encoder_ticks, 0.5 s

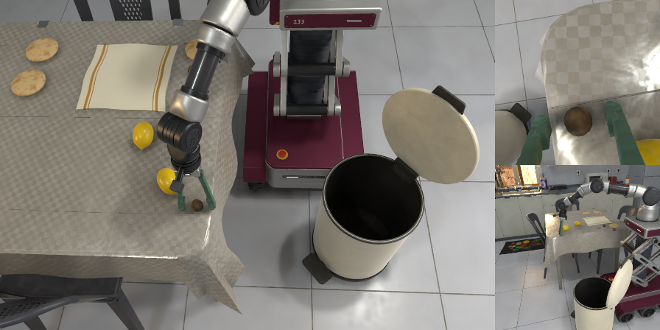R joints 28 73 2 51 7 45 -35, 711 -319 762, 21 1 -98, 5 -100 0, 62. Torso joints 185. Camera 1163 -106 1745, -50 -7 -86, -5 100 -6
2367,2879,2068,2625,2122,2562,1650,62,185

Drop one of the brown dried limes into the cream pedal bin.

2368,2875,2069,2633,2122,2557,1648,23,185
